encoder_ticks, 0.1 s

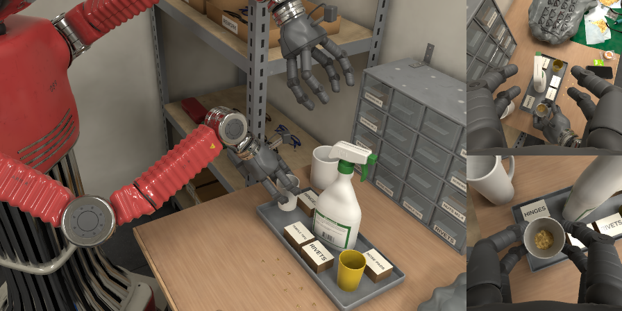R joints 68 2 -50 76 30 -79 116, 705 67 842, 55 27 -79, 44 -90 0, 38, tips 19 -27 146, 18 28 146, -18 27 146, -18 -27 146. L joints 131 8 -118 52 -61 55 -76, 774 28 1124, 58 -27 -77, -43 -90 -1, 74, tips 18 45 146, 18 -45 147, -18 -45 146, -18 45 146. Torso joints 316. Camera 813 -753 1519, -23 78 -58, 96 28 0
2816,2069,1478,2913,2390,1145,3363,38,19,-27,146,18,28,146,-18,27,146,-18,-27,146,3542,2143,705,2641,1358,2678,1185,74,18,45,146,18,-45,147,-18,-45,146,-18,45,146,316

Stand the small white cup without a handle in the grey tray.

2816,2070,1479,2914,2390,1145,3363,23,19,-22,145,18,20,144,-18,20,145,-18,-20,145,3542,2143,705,2641,1358,2678,1185,74,18,45,146,18,-45,147,-18,-45,146,-18,45,146,316
